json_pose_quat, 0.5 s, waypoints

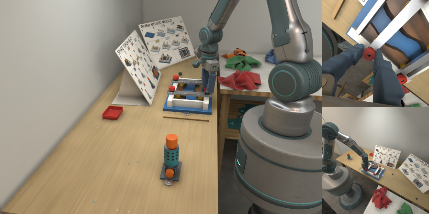R 294 -316 83, 1 1 -100, 40 -92 0, 30. Base. Camera 355 831 598, 12 -87 -48, -99 -13 0
{"arm": {"position": [0.294, -0.316, 0.083], "rotation": [0.003, -0.979, -0.204, -0.004], "gripper": 0.030}, "base": [0.000, 0.000, 0.000]}

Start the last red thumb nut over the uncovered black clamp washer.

{"arm": {"position": [0.280, -0.316, 0.082], "rotation": [0.000, -0.949, 0.316, 0.000], "gripper": 0.000}}
